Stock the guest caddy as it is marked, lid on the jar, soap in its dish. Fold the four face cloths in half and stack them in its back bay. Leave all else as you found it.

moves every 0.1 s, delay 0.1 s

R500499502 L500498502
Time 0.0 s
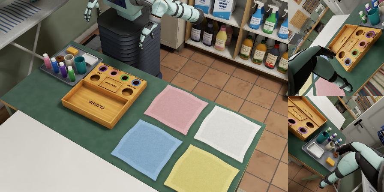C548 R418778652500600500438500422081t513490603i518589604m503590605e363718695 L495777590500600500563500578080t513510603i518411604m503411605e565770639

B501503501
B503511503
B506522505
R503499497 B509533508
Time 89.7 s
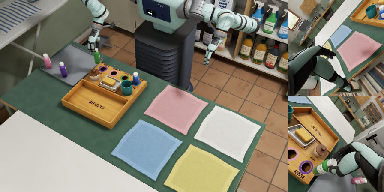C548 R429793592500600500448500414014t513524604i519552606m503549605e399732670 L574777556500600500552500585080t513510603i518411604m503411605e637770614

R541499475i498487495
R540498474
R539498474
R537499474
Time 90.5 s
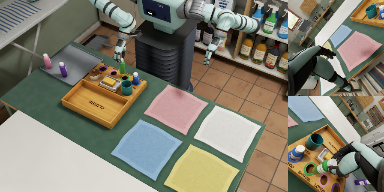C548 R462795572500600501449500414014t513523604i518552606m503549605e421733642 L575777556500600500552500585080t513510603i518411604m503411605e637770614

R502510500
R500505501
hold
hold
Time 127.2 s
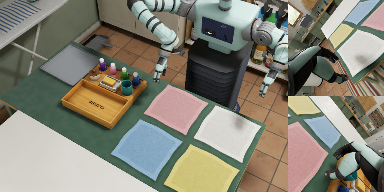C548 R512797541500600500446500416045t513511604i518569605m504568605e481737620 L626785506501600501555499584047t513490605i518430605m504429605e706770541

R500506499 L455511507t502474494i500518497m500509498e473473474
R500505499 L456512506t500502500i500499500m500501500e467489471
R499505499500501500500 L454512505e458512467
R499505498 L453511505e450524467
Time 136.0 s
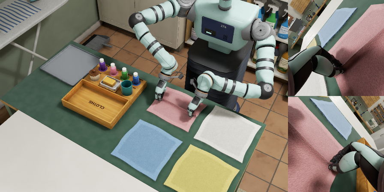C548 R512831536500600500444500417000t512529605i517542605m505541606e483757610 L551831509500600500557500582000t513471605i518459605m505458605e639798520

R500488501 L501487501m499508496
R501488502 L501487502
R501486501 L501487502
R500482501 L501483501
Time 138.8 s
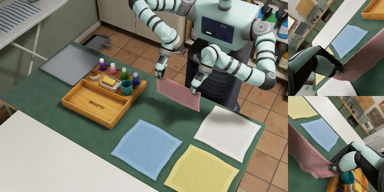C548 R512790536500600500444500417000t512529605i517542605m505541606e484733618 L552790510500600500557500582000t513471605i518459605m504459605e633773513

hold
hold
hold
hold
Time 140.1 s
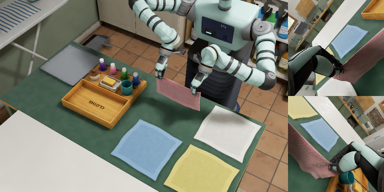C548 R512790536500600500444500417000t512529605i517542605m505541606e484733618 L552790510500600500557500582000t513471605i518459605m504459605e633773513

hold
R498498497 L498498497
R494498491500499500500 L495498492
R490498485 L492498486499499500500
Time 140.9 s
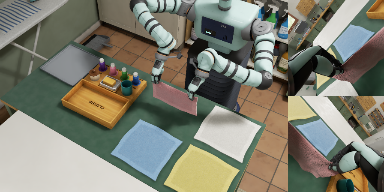C548 R506790525500600501445501417000t512529605i517542605m505541606e486736611 L546790499501600500555500583000t513471605i518459605m504459605e627773514

R484497474 L486497477
R484497475499498501500 L486497477499499501500
R485497475 L486498477499499501500
R486497476499499500500 L487497478499499500500
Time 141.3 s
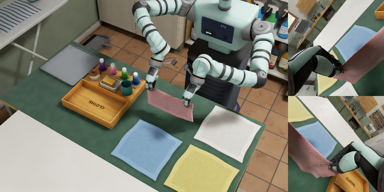C548 R499789513500600501447501415000t512529605i517542605m505541606e491739604 L539789488501600500553499585000t513471605i518459605m504459605e620771516

R487497480499499500500 L489497481499498500500
R490498485 L492498487
R494498491 L495498492
R498498496499499501500 L498497496
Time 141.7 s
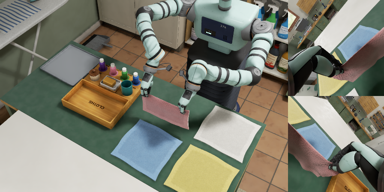C548 R494789504501600500448501414000t512529605i517542605m505541606e495742599 L535789480501600500552499586000t513471605i518459605m504459605e615769518

hold
R501498502500500500500
hold
hold
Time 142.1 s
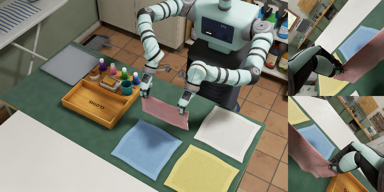C548 R494789504500600500449500414000t512529605i517542605m505541606e495742598 L534789479501600500552500586000t513471605i518459605m504459605e615769518

hold
hold
hold
B500499500
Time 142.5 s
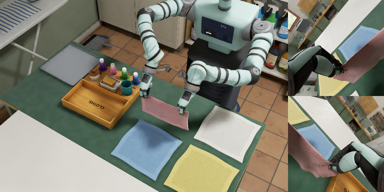C548 R494789503500600500449500414000t512529605i517542605m505541606e495742598 L534789479501600500552500586000t513471605i518459605m504459605e615769518

B503493500
B506484500
B509475500
B512466500
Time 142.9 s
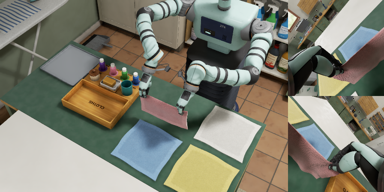C548 R490789504500600500449500414000t512529605i517542605m505541606e488742600 L531789480500600500552500586000t513471605i518459605m504459605e608769519

B515459500
B518452500
B520446500
R500499501 B521442500
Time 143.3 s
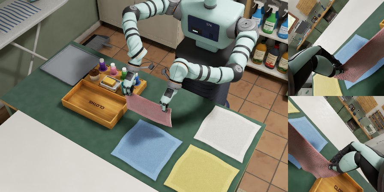C548 R469789509500600500449500414000t512529605i517542605m505541606e466742605 L509789485500600500552500586000t513471605i518459605m504459605e586769524

B522440500
B522438500
B522438500
B522439500
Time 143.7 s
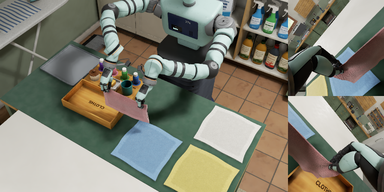C548 R440789516500600500449500414000t512529605i517542605m505541606e438742611 L481789491501600500552500586000t513471605i518459605m504459605e558769531

B521442500
L502499501 B520446500
B518451500
B515458500
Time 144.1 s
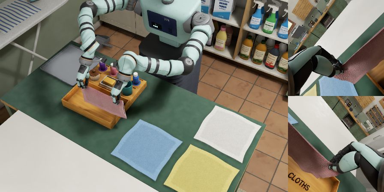C548 R414789522500600500449500414000t512529605i517542605m505541606e412742617 L454789498501600500552500586000t513471605i518459605m504459605e533769537

B512466500
B510474500
B507482500
B503491500
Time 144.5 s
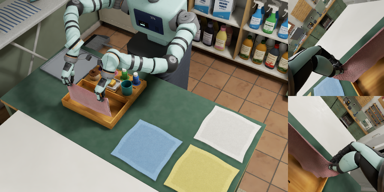C548 R399789525500600500449500414000t512529605i517542605m505541606e400742620 L439789501501600499552500586000t513471605i518459605m504459605e520769539

hold
hold
hold
hold
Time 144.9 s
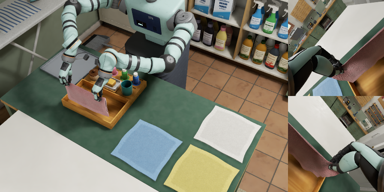C548 R399789525500600500449500414000t512529605i517542605m505541606e399742620 L439789501500600500551500586000t513471605i518459605m504459605e519769540

hold
hold
hold
hold
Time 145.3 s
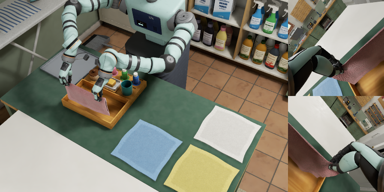C548 R398789525500600500449500414000t512529605i517542605m505541606e399742620 L439789501501600500552500586000t513471605i518459605m504459605e519769540

hold
hold
hold
hold
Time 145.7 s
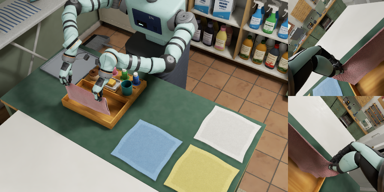C548 R398789525500600500449500414000t512529605i517542605m505541606e399742620 L439789501501600500551500586000t513471605i518459605m504459605e519769540

hold
hold
hold
hold
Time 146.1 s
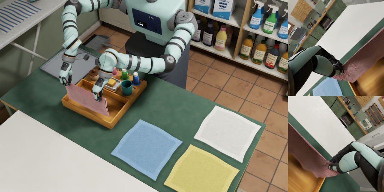C548 R398789525500600500449500414000t512529605i517542605m505541606e399742620 L439789501501600500552500586000t513471605i518459605m504459605e519769540

hold
hold
hold
hold
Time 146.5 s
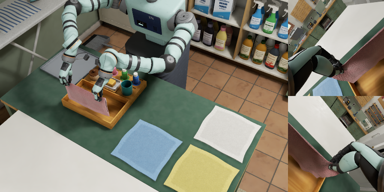C548 R398789525500600500449500414000t512529605i517542605m505541606e399742620 L439789501501600500551500586000t513471605i518459605m504459605e519769540

hold
hold
hold
hold
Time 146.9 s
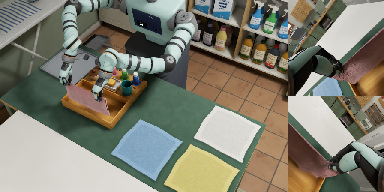C548 R398789525500600500449500414000t512529605i517542605m505541606e399742620 L439789501501600500552500586000t513471605i518459605m504459605e519769540

hold
hold
R501504502 L501504501
R501510502 L501510501
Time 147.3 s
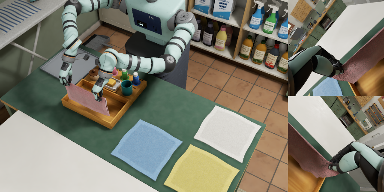C548 R398789525500600500449500414000t512529605i517542605m505541606e399743620 L439789501501600500551500586000t513471605i518459605m504459605e519770540

R500514501 L501514502
R500516501 L502517501
R501518501 L502517501
R501518502 L501517502
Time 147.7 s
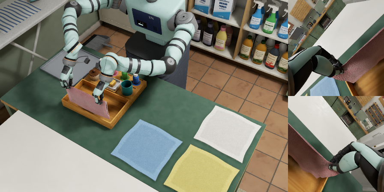C548 R398797525500600500449500414000t512529605i517542605m505541606e398747620 L439797501501600500551500586000t513471605i518459605m504459605e521774540

R501516503 L502516503
R503515505 L503515505500499501500
R505510508499500500500 L505511507
R506506510 L507506510
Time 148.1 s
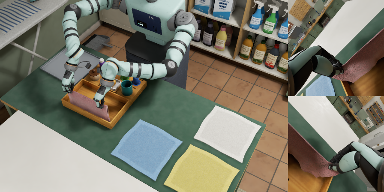C548 R399805526500600500449500414000t512529605i517542605m505541606e397750621 L439804502500600500551500586000t513471605i518459605m504459605e523779540

R507504511499500500500 L508503511499500500500
R507504512 L508504511
R507505511 L507505511
R507505510499500501500 L507505510499500501500
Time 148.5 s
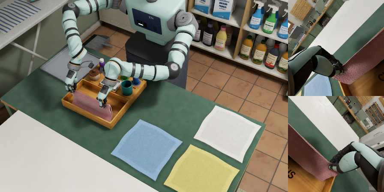C548 R401807531500600499449499414000t512529605i517542605m505541606e394749624 L442807507500600499551501586000t513471605i518459605m504459605e527782539

R507505510 L507505510
R507505510 L507505510
R506506510 L506506510
R506507510 L506506509
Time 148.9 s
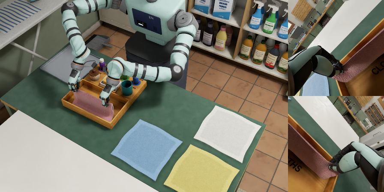C548 R404810535499600497449497414000t512529605i517542605m505541606e392750626 L445810511499600498551503586000t513471605i518459605m504459605e530785539

R506507509499500500500 L506507509499500500500
R506507509 L506507509
R506507509 L506507509
R505507509500500501500 L506508509
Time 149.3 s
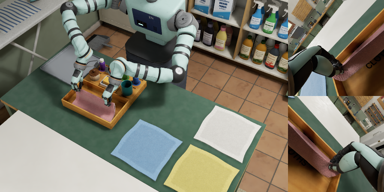C548 R406814539499600496449496414000t512529605i517542605m505541606e390751628 L447814515499600497551504586000t513471605i518459605m504459605e533788540

R505508508 L506508508500500501500
R506508508 L506508508
R506508508499500500500 L506507508499500500500t503471487
R505508509 L506508508
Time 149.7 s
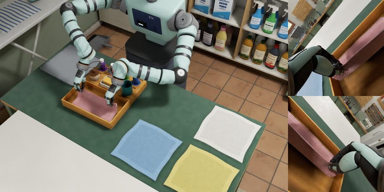C548 R408818542498600496449496414000t512530605i517542605m505541606e389753629 L449818518498600496551505586000t513471605i518459605m504459605e536792540

R505508509 L505508508
R505508508 L505508508
R505508508500500501500 L505508508499501501500
R505508508499500501500 L505508508
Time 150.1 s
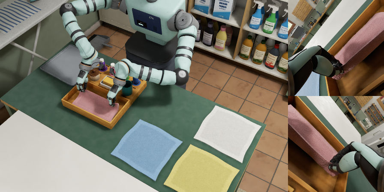C548 R410823546498600495449495414000t512530605i517542605m505541606e389754630 L451823521498600495551505586000t513471605i518459605m504459605e538795541

R506508508 L506508508
R506507509 L506507509
R505506509 L506506508
R504505508 L505505507499500500500e504502500
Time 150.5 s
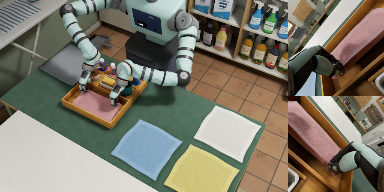C548 R412827549497600494449494414000t512530605i517542605m505541606e388756631 L453827525497600495551506586000t513471605i518459605m504459605e541798542

R503503505 L503502505
hold
hold
hold
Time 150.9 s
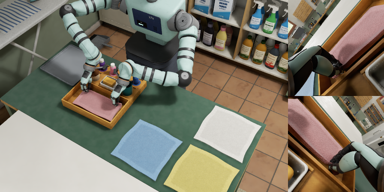C548 R413828551497600495449494414000t512529605i517542605m505541606e388757631 L454828526497600494551507586000t513471605i518459605m504459605e541798542

R500498501499500501500t503524490i500487494m499493496 L501498501t503474489i498514493m500505496
R501497501t502511495i501499498m499502498 L501497501t501488495i499501498m499496499
Rt501495499i502513500m498514500 L501497501t500504499i500487500m499486500
R500497501t501489500i502517501m499514500 L501497501t500511499i500483500m499485500
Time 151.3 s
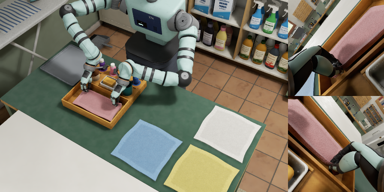C548 R413828551497600494449493414003t513530604i517545605m504546605e388756631 L454828526497600494551507586003t513470604i518454605m504453605e541797542

Rt500487500i501517500m499516500 Lt500513500i500483499m500485500
R501497501t500492500i500509500m499509500 L501497502t500509500i500491500m500493500
R502497502t500497500i500502500m500504500 L501497502t500503500i500498500
R502497502 L501497502
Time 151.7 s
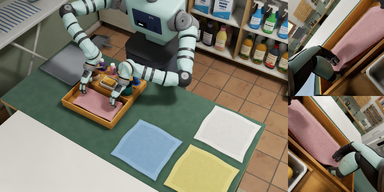C548 R413827551497600494449493414028t513520604i518561605m503560605e387756631 L454827526497600494551507586027t513480604i518439605m503440605e541797542

L501496502
R501496502 L501495502t500502500
R501492502 L501493502t500503501
R501489501501500499500t500498500 L501490502
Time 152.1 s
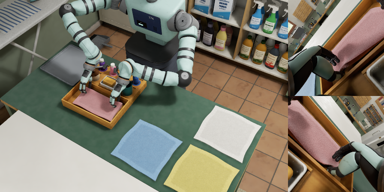C548 R413826551497600494449493414027t513520604i518560606m504560605e387755631 L454826527497600494551507586027t513480604i518441605m503440605e541797542

R501488501 L501488501501500500500
R501487501 L501487500
R500486500 L500486500t500499499
R499485500501500500500 L500484500501499499500
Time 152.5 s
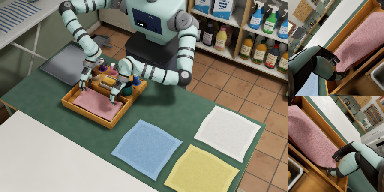C548 R413821551498600495449494414029t513519604i518560606m504560605e387752632 L454821527497600495551506586029t513482605i518441605m503440605e541794541

R499481500502500499500 L500480500t500499500
R500476500 L500476500501500499500
R500472499501500499500 L500473499502500499500
R499471499502500499500 L499471499502500499500
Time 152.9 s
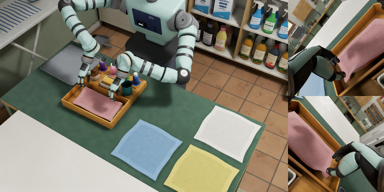C548 R413811550499600497449497414029t513519604i518560606m504560605e388746633 L454811526498600497551503586028t513481605i518441605m503440605e538789539

R499472499502500499500 L499472499501500499500
R499474498 L499474499501500499500
R500480499501500499500 L499480499501500499500
R500487500 L500486500
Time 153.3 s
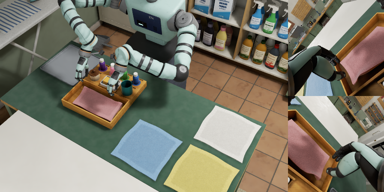C548 R412801550500600499449500414029t513519604i518560606m504560605e388740634 L453801525500600499551501586028t513481605i518441605m503440605e535782537

R500492500 L501492501
hold
hold
hold
R500504501499500501500 L500504500
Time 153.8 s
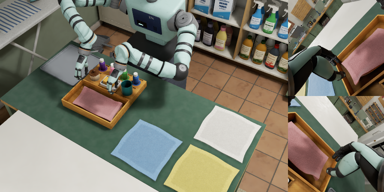C548 R412799549501600500449500414029t513519604i518560606m504560605e389739635 L453799525500600499551500586028t513481605i518441605m503440605e535781537

R500510500498500501500 L500510500499500501500
R500517499497500502500 L500516499497500502500
R500521499496500503500 L500521499496500503500
R500522499496500503500 L500522499496500503500
